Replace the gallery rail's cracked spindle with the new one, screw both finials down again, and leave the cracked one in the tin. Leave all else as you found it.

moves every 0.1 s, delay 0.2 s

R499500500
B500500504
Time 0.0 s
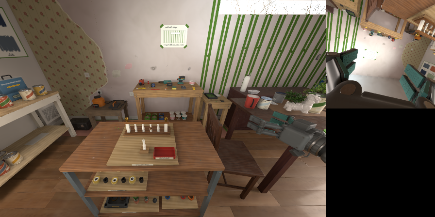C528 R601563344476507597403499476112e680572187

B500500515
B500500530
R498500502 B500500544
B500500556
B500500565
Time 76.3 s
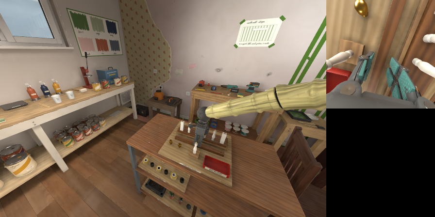C528 R562640392500600502552498586039e618516304

R509477501516531503500
R511481501518533505500
R511483502518532507500e466455478
R511485501516528508500e462462483
R509488501513522507500e457467488
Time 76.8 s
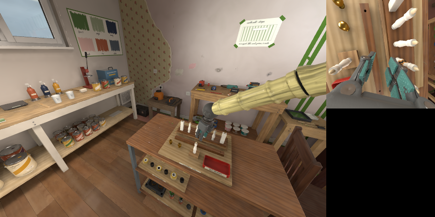C528 R567628392503595530587483547038e608494291

R508491501511519507500e447470492
R508491502510517507500e444474495
R507492502508513505500e453482497
R507494501506510504500e463489498
R506495502506508504500e469492499
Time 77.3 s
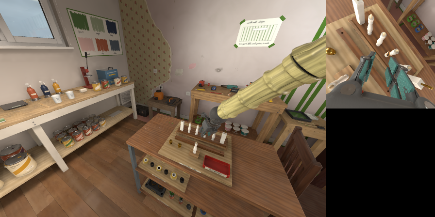C528 R572622393505586550599490507038e583479287

R505495502505508503500e486495498
R505496500504508503500e518501496
R506496502504507504500e543506493
R509495503505506504500e550510492
R507495503504504503500e538509493
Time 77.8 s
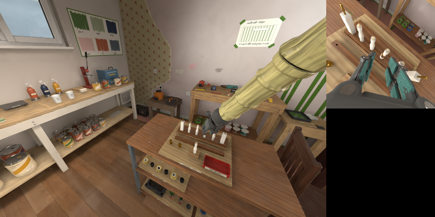C528 R575619394508582557600496492038e584478285

R502496502502502501500e519505496
Re506502499
hold
hold
hold
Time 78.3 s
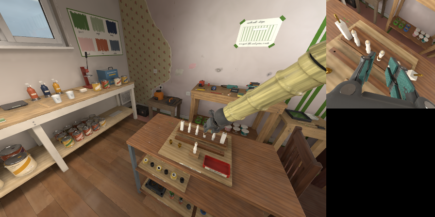C528 R577617395508579560599500487038e594481283

hold
hold
R500504503
R501508506
R501514511
R501518514
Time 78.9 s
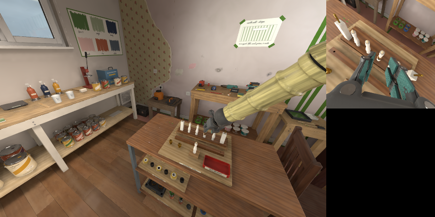C528 R577618396508579560599500487038e595482285

R502519515
R502517513
R501512509
R501507506
hold
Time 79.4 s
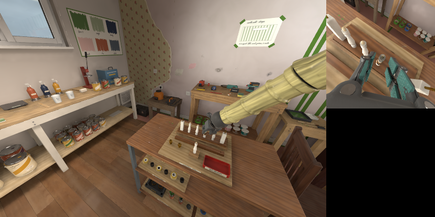C528 R578628402508580560599500487038e599491293

hold
hold
hold
hold
hold
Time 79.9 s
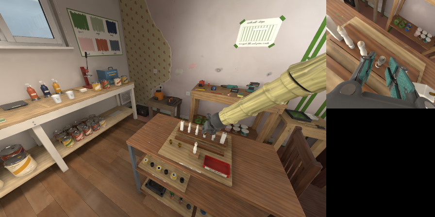C528 R578629404508579560599500487038e600492294

hold
R499500500500500500462
hold
hold
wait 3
R500498500
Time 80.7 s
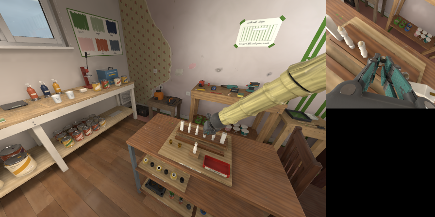C528 R578629404508580560599500487014e600492294

R500495500
R500491500e488490496
R500485499500501501500
R500481497499503504500
R500480492499507510500e484482485
R501483487498512517500e513490480
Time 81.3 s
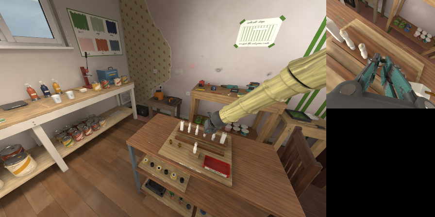C528 R578624403507580560599502486014e593486291

R502489481496516522500e541500476
R503494478495518525500e549506475
R503499474494520528500e554511473
R501502470492523531500e560517471
R503505466490525534500e563522469
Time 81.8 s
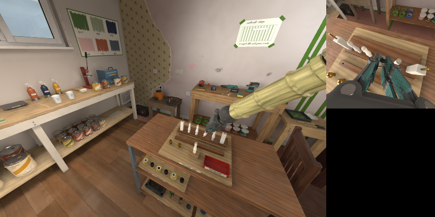C528 R579617395493583555585534459014e609485279

R505507466488525534500e567531467
R504508466485525534500
R503509466483525533500
R503510466481525532500
R503511466479525532500
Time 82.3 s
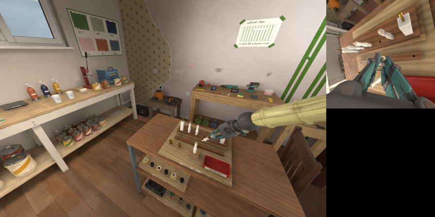C528 R581621377466582547525556421014e642501261

R503512465478523531500
R504513464477522530500e542545466
R504515464480518525500e534540468
R504516465484513519500e525532471
R503515471489508512500e516522478
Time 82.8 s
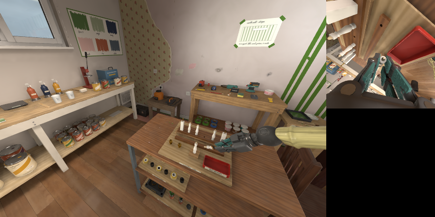C528 R583627358442572538463518409014e664522244

R501511479494504505500e509512485
R501507489e504505493
Re501501498
hold
hold
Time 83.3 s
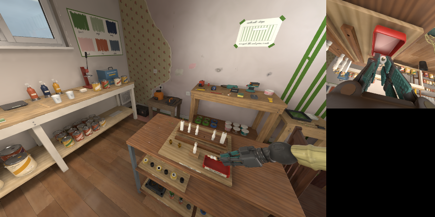C528 R585633347435567536452500412014e669529236

hold
hold
R499500500
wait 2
R500504500
R500509500
R499516500500500501500
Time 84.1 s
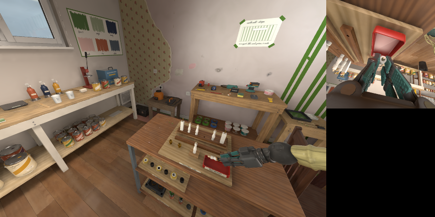C528 R585634347435568535452500412014e669529237

R499521500
R500521499
R500518499
R499512500
R499507500
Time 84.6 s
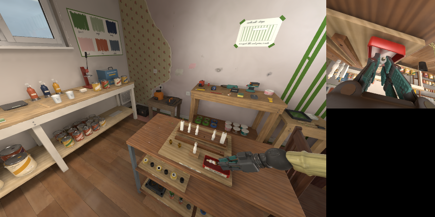C528 R584644347435567535452500412014e671535240

R500503500
hold
hold
hold
R499500500500500500513
hold
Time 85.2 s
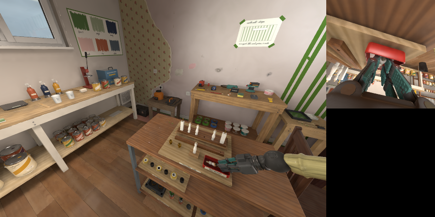C528 R584646347435567535452500412014e671537241

hold
hold
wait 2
R501495499
R503490498500499499503
R504484497502498497500
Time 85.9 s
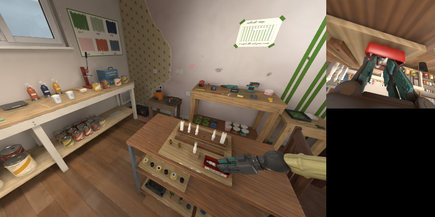C528 R584646347435567535452500412027e671536241

R502479498504497495500
R497476500507492489500
R491477503510487482504e474453511
R483480507513483475500e465447521
R477485508515479471503e456445529
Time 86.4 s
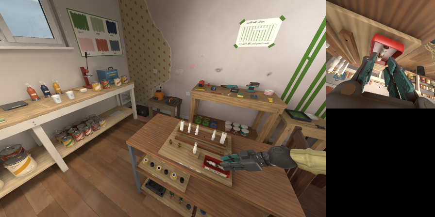C528 R585635346440572536461513409033e664521240

R475487510515477470500e448444534
R475488510512476470500e442446535
R475488510510475470500e440452533
R474489510509474470500e443462530
R475489511507474469500e439465529
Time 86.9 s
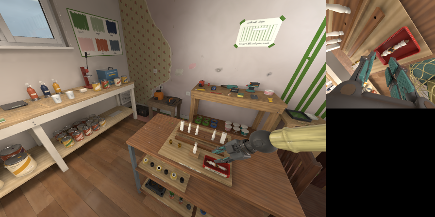C528 R574628351469588536516543411037e637493257

R475489512505473469500e431465529
R473489513502473470500e428469528
R471489513501475471500e431476525
R472490513500479475500
R473492513499483481500
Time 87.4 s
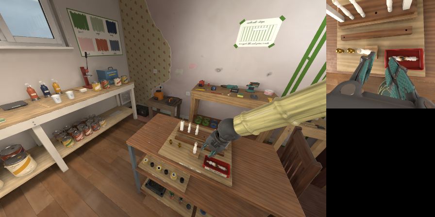C528 R559621357502593537575523438037e602477272

R478494512499489488500
R484497509499495494500
R492499504
R497499501500499500500
hold
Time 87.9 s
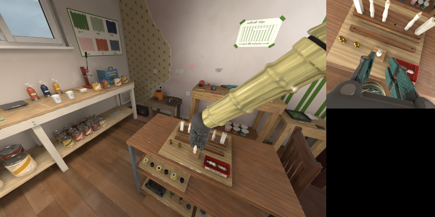C528 R548618363518591538590500457037e585474278

hold
hold
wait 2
R501504502e501504505
R502509506e500506510
R503516510e496509515
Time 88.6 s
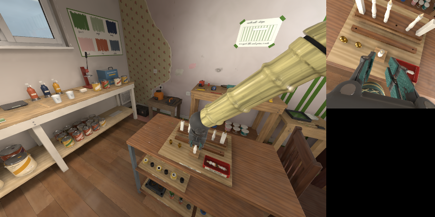C528 R547618364518591538591500458037e585475279

R503520511e494511518
R503521511e494511519
R504518509e494510517
R503513506e496507512
R501508503e497505507
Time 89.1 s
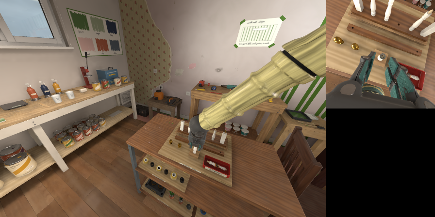C528 R549628369518591538591500458037e583480288

R500504501e498503503
R500501500
hold
hold
hold
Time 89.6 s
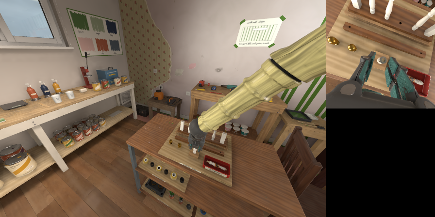C528 R550631370518591538591500458037e582481290

hold
hold
R500500500500501500462
hold
hold
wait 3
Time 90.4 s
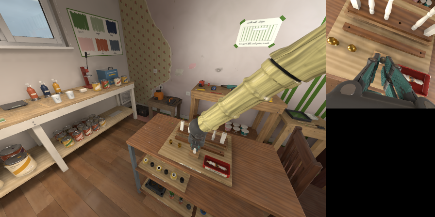C528 R550631370518591538590500457014e582481290

R500498500
R500496500
R500492500
R500487501
R504483505
R510481512
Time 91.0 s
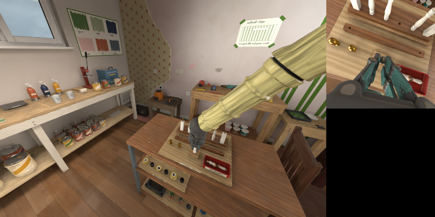C528 R550628370518591538590500457014e583480287

R518482522e526505496
R526485533e531512501
R533489541e531517506
R536493546e529521511
R535497545e524522513
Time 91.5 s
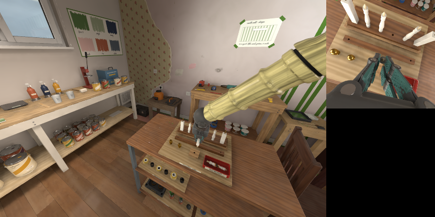C528 R559619382518591537590500457014e597484286

R532501541e519521514
R524504531e512517512
R515505520e506512510
R507505511
R502504504
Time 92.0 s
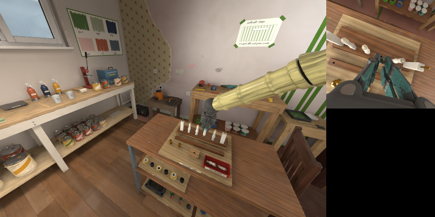C528 R575619402517591537590500457014e607495293

hold
hold
hold
hold
hold
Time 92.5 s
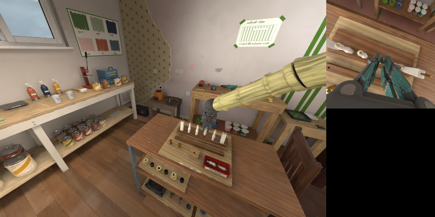C528 R577621404518591538590500457014e606496294

hold
R500500500
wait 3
R500501500
R501503500
R501505500
R500506499
R500505499
R500505500
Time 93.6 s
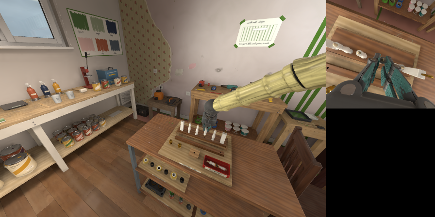C528 R577623404518591538590500457014e606496295

R499505500
R499506500
R499506500
R500506500
R500505500
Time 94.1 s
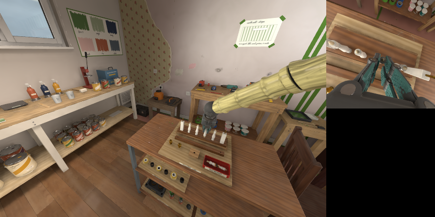C528 R577626404518591538590500457014e605497296

R500505500
R500504500e503504502
R500503500e504503501
Re502501500
hold
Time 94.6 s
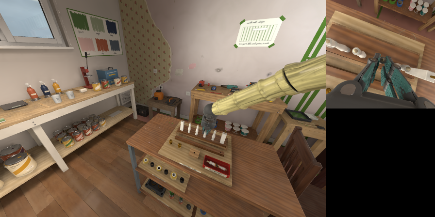C528 R577628404518591538590500457014e606498298

hold
R500501500500500500523
hold
hold
hold
hold
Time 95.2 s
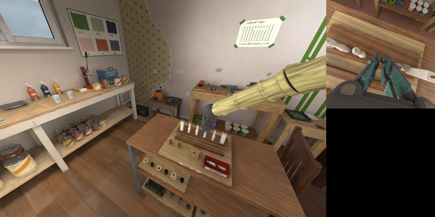C528 R577628404518591538590500457014e605498298

hold
hold
hold
hold
R499494498
R498488496500501501503
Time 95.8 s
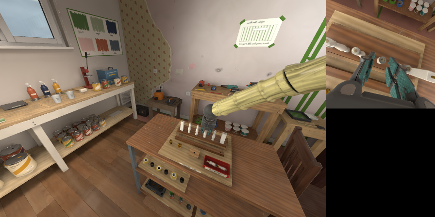C528 R577629404518591538590500457037e605498298

R496480494499503502500
R495477492499507503500
R493478491498516507500e503491488
R491483491497525512503e503496493
R490491492496534515500e499498498
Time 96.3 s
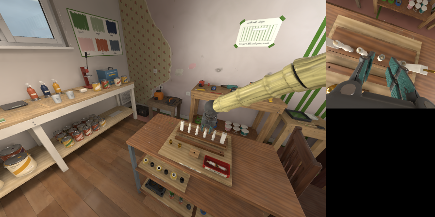C528 R575620401517592536586504450040e606494292

R489497492495540516500e495499503
R487500492494542515500e491499505
R487502491494542514500e489500507
R487503492493543512500e486500508
R488504492492543510500e485500509
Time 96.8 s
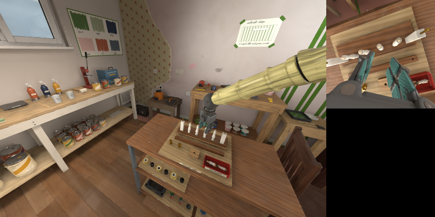C528 R569617396510598519531515406043e603493293

R487507493492539508500
R488509492493534507500
R491508494495524504500
R494506496497514502500e495502505
R496504498498506501500e500503503
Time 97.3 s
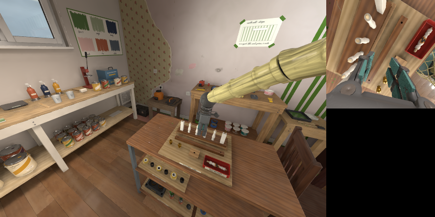C528 R563620392501600502460503408043e594492298

hold
hold
hold
hold
hold
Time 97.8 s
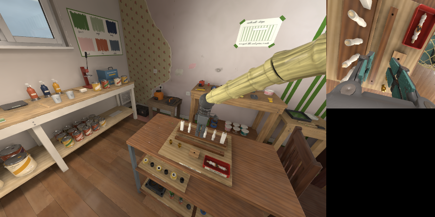C528 R562622391500600500453500412043e594493299

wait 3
R500505500
R500513500
R500525500
R500533501e499515515
R500537501e500517517
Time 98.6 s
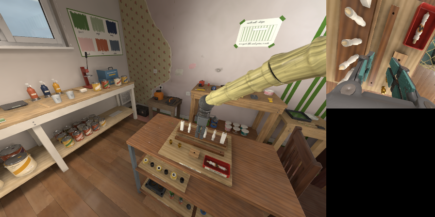C528 R562627391500600500453500412043e593495301

R501536500e499517516
R500532500e498515514
R499526500
R500518500
R500511500
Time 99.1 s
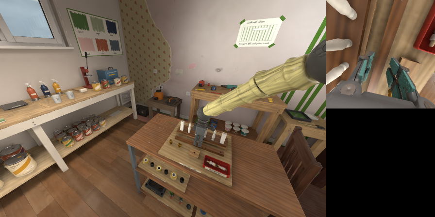C528 R562646391500600500453500412043e593504310

hold
R500501500
hold
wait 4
R500500500500500500460
R500500500500500500460
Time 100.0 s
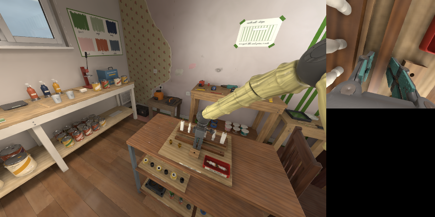C528 R562649391500600500453500412043e592506311

R500500500500500500461
R500500500
R500497500
R500492500
R500481500
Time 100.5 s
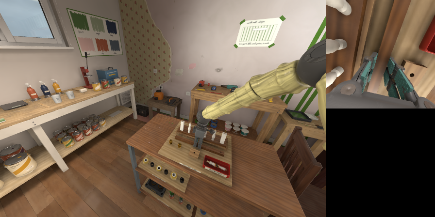C528 R562649391500600500453500412027e592506311

R500469500e505486486
R500456502e507482481
R501447505e505480479
R502444507e504480479
R503448508e504484482
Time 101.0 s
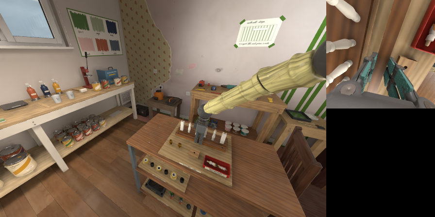C528 R562633392500600500453500412027e594497303

R503458509e502489487
R503471507e501493493
R502484505e500496496
Re500499499
R500499501
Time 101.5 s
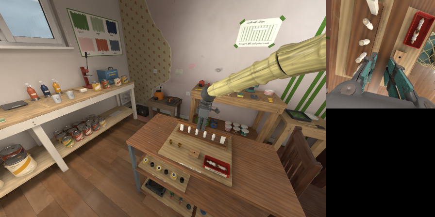C528 R564611396500600500453500412027e595492296

hold
hold
hold
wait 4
R502499503
R504499507
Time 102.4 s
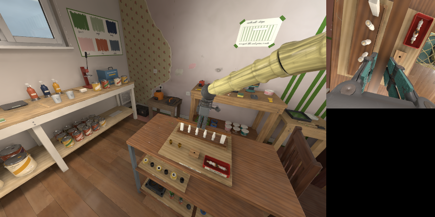C528 R564610397500600500453500412027e595492297

R507499514
R510499519
R512500522e504514512
R512502523e504515513
R510504518e502513511
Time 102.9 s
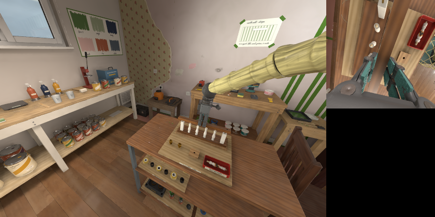C528 R568610404500600500453500412027e596496301

R507505513e501509508
R503504507
R501503503
hold
hold
